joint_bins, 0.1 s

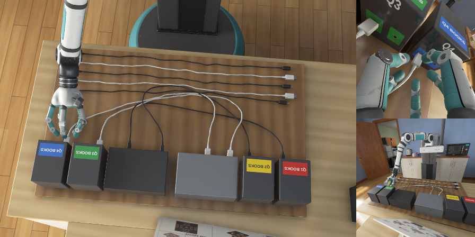R joints 40 81 75 -53 -44 129, 701 -358 59, 87 -1 -49, -15 -95 -26, 47, tips 0 -31 147, 30 -10 147, 18 25 147, -19 25 147, -29 -9 146. Torso joints 852. Base. Camera 1075 31 1412, -31 -2 -95, -7 100 0

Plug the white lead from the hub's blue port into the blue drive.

128 128 128 128 128 128 63 128 130 128 125 129 128 126 126 128 130 126 128 132 129 128 128 128 128 128
